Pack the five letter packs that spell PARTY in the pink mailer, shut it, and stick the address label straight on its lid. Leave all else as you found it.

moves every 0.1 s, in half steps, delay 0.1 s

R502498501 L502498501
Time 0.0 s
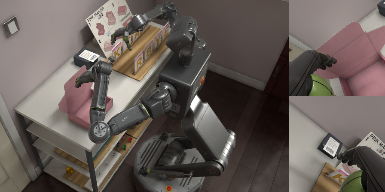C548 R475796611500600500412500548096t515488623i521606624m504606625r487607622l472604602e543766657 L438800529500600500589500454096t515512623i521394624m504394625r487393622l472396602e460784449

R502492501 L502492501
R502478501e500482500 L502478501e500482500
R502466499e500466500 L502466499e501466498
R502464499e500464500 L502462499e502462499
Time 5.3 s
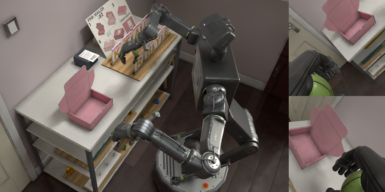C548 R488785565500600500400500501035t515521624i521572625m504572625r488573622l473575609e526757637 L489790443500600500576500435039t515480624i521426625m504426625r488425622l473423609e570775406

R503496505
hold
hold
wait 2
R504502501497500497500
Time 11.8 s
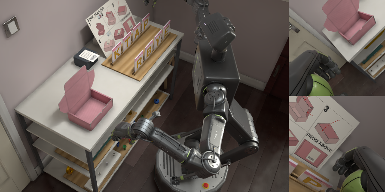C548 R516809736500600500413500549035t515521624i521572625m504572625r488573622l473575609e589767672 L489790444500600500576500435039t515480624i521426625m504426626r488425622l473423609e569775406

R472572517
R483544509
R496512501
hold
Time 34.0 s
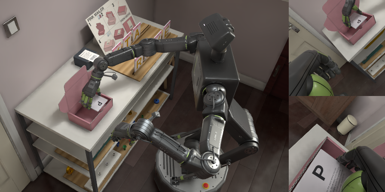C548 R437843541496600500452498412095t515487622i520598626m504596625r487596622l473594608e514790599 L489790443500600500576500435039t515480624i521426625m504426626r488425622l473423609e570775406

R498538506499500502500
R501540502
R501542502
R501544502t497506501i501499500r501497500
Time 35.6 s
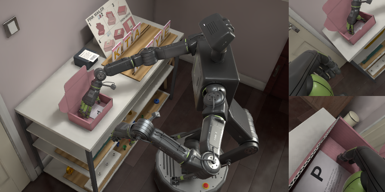C548 R436861542495600500453498412096t515482620i521607624m504611622r487612619l472607600e515796592 L489790443500600500576500435039t515480624i521426625m504426626r488425622l473423609e570775406

R508430500i500505497l500501499e492470539
R510430501t500501501i500504498r500499501l500499500
R510430501m500499501l500501499
R513430506t500503502i500499500m500497502r500497502l499499501
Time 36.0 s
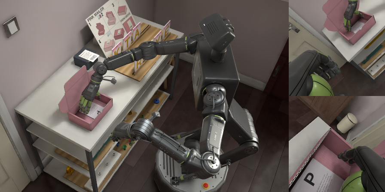C548 R437846541495600500453497412096t515483620i521608623m504611622r487612619l473606601e514790600 L489790443500600500576500435039t515480624i521426625m504426626r488425622l473423609e570775406

R526430518t500504501i500497501m500499500l499500500
R540434533t500503501i500497501m500495502r500495502l499497502
R549436544t500503501i500499500m500499500r500495501
R551440545t500506502i500498501m500498501l500499501e519474575
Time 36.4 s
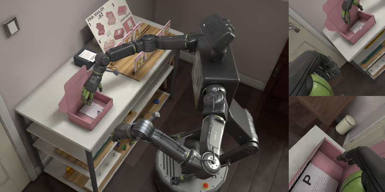C548 R443832546495600500452497412096t515487622i521602625m504608624r487607621l472604603e516786615 L489790443500600500576500435039t515480624i521426625m504426626r488425622l473423609e570775406

R533462529t500502501i501503499m500501500
R514488510501500498500t500502500i500502499m500499500
Rt500499500i500503499m500497501
hold
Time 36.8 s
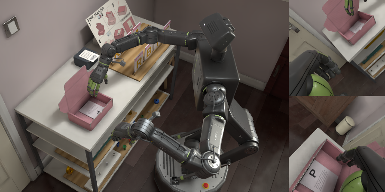C548 R449825551495600500452497412096t516490623i521602625m504608624r487605621l472603603e517783621 L489790443500600500576500435039t515480624i521426625m504426626r488425622l473423609e570774406

Rt500501501
Rt500501500
R503496503
R503496505
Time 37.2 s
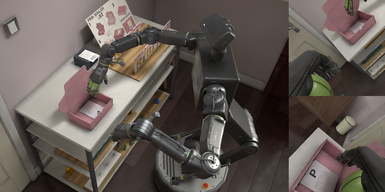C548 R448825551495600500452498412096t516490624i521604625m504605625r487604621l472603603e517783621 L489790443500600500576500435039t515480624i521426625m504426626r488425622l473423609e570774406

hold
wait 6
Rt500499500
R502496501i500501500r500501500
Rt500499500i500502500m500501500
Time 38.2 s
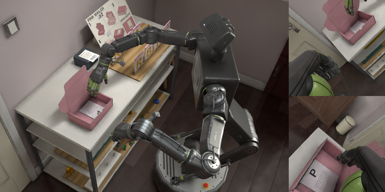C548 R448825551495600500452498412096t515489623i521604625m504605625r487605621l472603603e517783621 L489790443500600500576500435039t515480624i521426625m504426626r488425622l473423609e570774406

Rt500499500r500502500l500501500
Rt500499500m500502500
Rl500501499
Rm500501500
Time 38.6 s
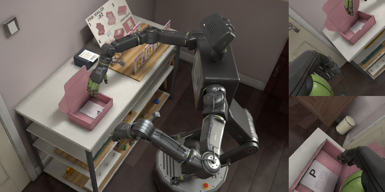C548 R448825551495600500452498412096t515488623i521605624m504606625r487607621l472602603e517783621 L489790443500600500576500435039t515480624i521426625m504426626r488425622l473423609e570774406

hold
R503498503t500502501i500497501m500498500r500497500l500497502
R516492524500512500500t500504501i500493501m500495500r500495500l500498501
R533482550498528499500t500507501i500491501m500493500r500492500l500496502
R545476566498536499500t500513501m500488500r500488500
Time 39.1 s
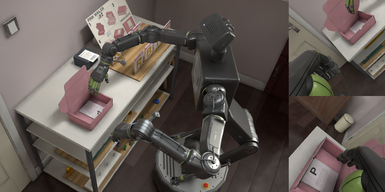C548 R451823556495600500444498417094t515491624i521599625m504602625r487602621l473599605e520783628 L489790443500600500576500435039t515480624i521426625m504426626r488425622l473423609e570774406

R547476571498538499500t500512501i500493500m500488500r500488500l500493503
R545476570499536498500i500489500m500488500r500489500l500492503
R545476570499536498500i500493500m500493500r500493500l500492503
R544478574501538498500t500502498i500495500m500495500r500495500l500491501
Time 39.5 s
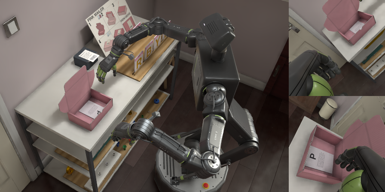C548 R461818571496600500423497436069t515504625i521588625m504588625r487588621l472590609e531780644 L489790443500600500576500435039t515480624i521426625m504426626r488425622l473423609e570774406

R544480582501538498500t500506499i500493500m500493500r500495500
R543482593499538498500t500509499i500490500m500495500r500495500l500495500
R540488600499536498500t499510500i500493500m500493500r500493500l500495500
R535492603498534499500t499511500i500495500m500495500l500494500e570482551
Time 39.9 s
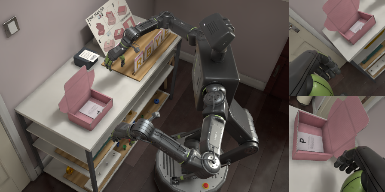C548 R470815591497600501408497460054t515512624i521579625m504582625r487582621l473583609e544778657 L489790443500600500576500435039t515480624i521426625m504426626r488425622l473423609e570775406

R531494606498532499500t500510500i500495500m500495500r500495500
R529496605501528498500t500503500m500495500r500495500l500495500
R524498606501526498500t500503500i500495500m500495500r500495500
R524500606499526498500t500500499i500499500m500499500r500496500
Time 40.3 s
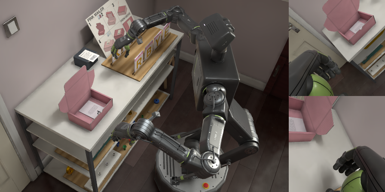C548 R476814614498600501402498482040t515519625i521574625m504575625r487575622l473576609e560775666 L489790443500600500576500435039t515480624i521426625m504426626r488425622l473423609e569775406

R524502606498526499500t500506499i500497500m500499500
R524500608500528500500t500501500i500499500
R524500608501528498500t500504500i500497500m500498500
R524500606500526500500t500499501i500499500m500499500
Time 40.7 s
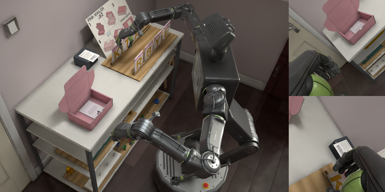C548 R480815637499600501400499502035t515522624i521572625m504574625r487573621l473575609e574773670 L489790443500600500576500435039t515480624i521426625m504426626r488425622l473423609e569775406

R524500606500526500500t500499500i501500500m500498500
R524500608501526498500
R522500605498526499500i500501500
R524502606498528499500
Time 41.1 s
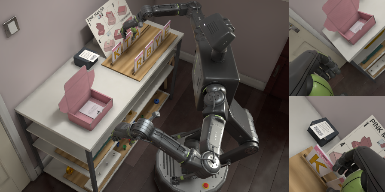C548 R485815660499600500402499522035t515522624i521572625m504572625r487573621l473575609e584771672 L489790443500600500576500435039t515480624i521426625m504426626r488425622l473423609e569775406

R524502606500528500500
R524500606500526500500
R524500606500524500500
R525506604501520498500
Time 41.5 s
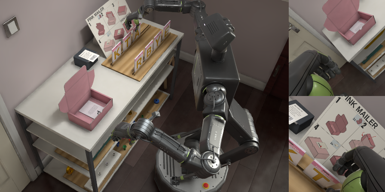C548 R490816684499600499409500541035t515521624i521572625m504572625r487573621l473575609e589769672 L489790444500600500576500435039t515480624i521426625m504426626r488425622l473423609e569775406

R527514604501516498500
R528522601502510501500
R531530597
R523522568
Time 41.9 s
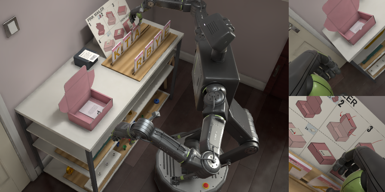C548 R496821706500600500412500548035t515521624i521572625m504572625r487573621l473575609e589769672 L489790444500600500576500435039t515480624i521426625m504426626r488425622l473423609e569775406

R511508526
hold
hold
hold
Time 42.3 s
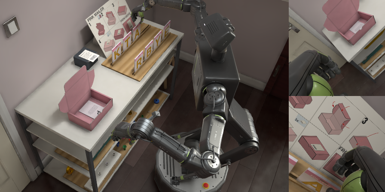C548 R497822710500600500412500548035t515521624i521572625m504572625r487573621l473575609e589770672 L489790444500600500576500435039t515480624i521426625m504426626r488425622l473423609e569775406

hold
R501498496
R500498494
hold
hold
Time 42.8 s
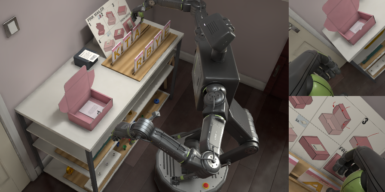C548 R497822710500600500412500548035t515521624i521572625m504572625r487573621l473575609e589770672 L489790444500600500576500435039t515480624i521426625m504426626r488425622l473423609e569775406

hold
R498522499r500495500l500495500
R494546498498502499500t500505500i500497500m500499500r500494500l500494500
R494556498t500504500i500495500m500495500r500496500l500496500
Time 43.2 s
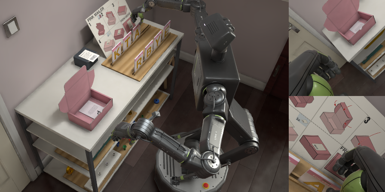C548 R496827709500600500412500548035t515522624i521572625m504572625r487569622l473571609e588770672 L489790444500600500576500435039t515480624i521426625m504426626r488425622l473423609e569775406

R496552499t500504500r500495500l500495500
R498534499t500503500i500495500m500495500r500495500l500495500
R501512498t500503500i500495500m500495500r500495500l500495500
R501502498t500503500i500495500m500495500r500495500l500495500
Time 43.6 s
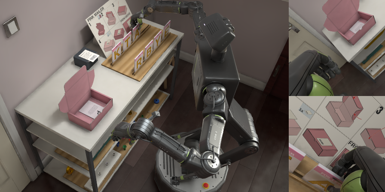C548 R495835709500600499413501548025t515526624i521566625m504567625r487564622l472566609e586772672 L489790444500600500576500435039t515480624i521426625m504426626r488425622l473423609e569775406

Rt500504500i500495500m500495500r500495500l500495500
R501500498t500504500i500495500m500495500r500495500l500495500
Rt500504500i500495500m500495500r500495500l500495500
R502500499t500504500i500495500m500495500r500495500l500495500
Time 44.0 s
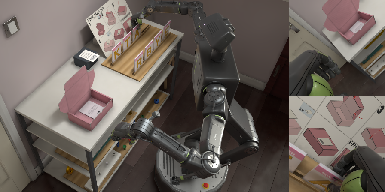C548 R495836709500600499413501549013t515531624i521559625m504560625r487558622l472560609e586772672 L489790444500600500576500435039t515480624i521426625m504426626r488425622l473423609e569775406

R502500501t500504500i500495500m500495500r500495500l500495500
Rt500504500i500495500m500495500r500495500l500495500
R501496498t500504500i500494500m500495500r500496500
R501494498t500501500i500499500m500500499r500499500l500496500
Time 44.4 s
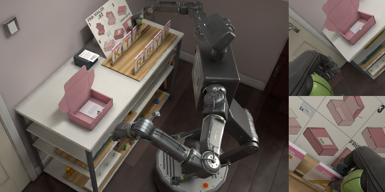C548 R495836709500600499413501548005t515534625i521554626m504554626r487553622l472554609e586772672 L489790444500600500576500435039t515480624i521426625m504426626r488425622l473423609e569775406

R501488498t500506498i500498498m500500499r501498499
R500458500t501511496i500496497m500499498r501498499
R502430499t501512496m500498499
R502446499i500495498m500497499l501498499
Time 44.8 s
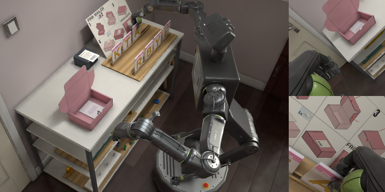C548 R495828709500600499413501548003t516536624i521554625m504554624r488552622l472551609e587771672 L489790444500600500576500435039t515480624i521426625m504426626r488425622l473423609e569775406

R502480499i499493498
hold
hold
hold
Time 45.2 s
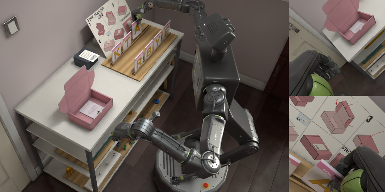C548 R495826709500600499413501549003t516536624i521554626m504553625r488552622l473550609e587770672 L489790444500600500576500435039t515480624i521426625m504426626r488425622l473423609e569775406

hold
hold
R502498501
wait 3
R516464469
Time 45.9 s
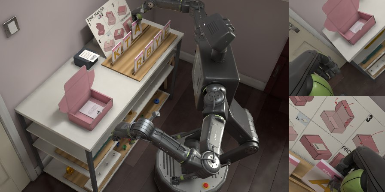C548 R495826710500600499413501549003t516536624i521554626m504553625r488551622l473550609e587770672 L489790444500600500576500435039t515480624i521426625m504426626r488425622l473423609e569775406

R528434437
R521430418
R503444407
R480464402
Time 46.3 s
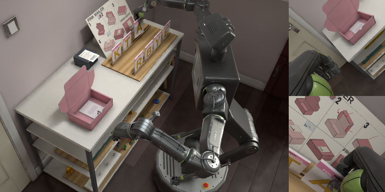C548 R499815696500600500413500549002t516536624i520554626m504553625r488551622l473550609e596766672 L489790444500600500576500435039t515480624i521426625m504426626r488425622l473423609e569775406

R463482401
R455492401
R455494402
R455492401
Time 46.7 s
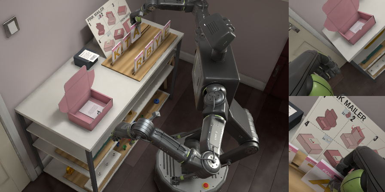C548 R491811675500600499413500549002t516536624i520554626m504553625r488551622l473550609e587770672 L489790444500600500576500435039t515480624i521426625m504426626r488425622l473423609e569775406

R456492399
R458492399
R457494401
R459494402502500501500t499510497l500501500e420516480
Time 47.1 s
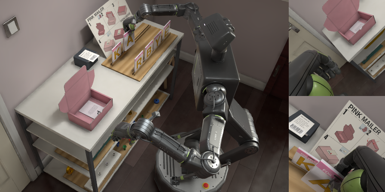C548 R482810653500600499413500549002t516536624i520554626m504553625r488551622l473550609e571775669 L489790443500600500576500435039t515480624i521426625m504426626r488425622l473423609e569775406

R461496400503500503500
R465496397505500506500
R469498396504500507500
R473498398505500510500
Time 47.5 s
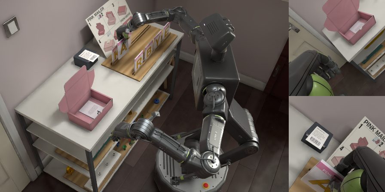C548 R473810630497600502413497549003t515536624i520554626m504553625r488552622l473551609e554779663 L489790443500600500576500435039t515480624i521426625m504426626r488425622l473423609e569775406

R475502396505500510500
R478504395507500512500e425512446
R480506394508500515500
R480506394510500516500
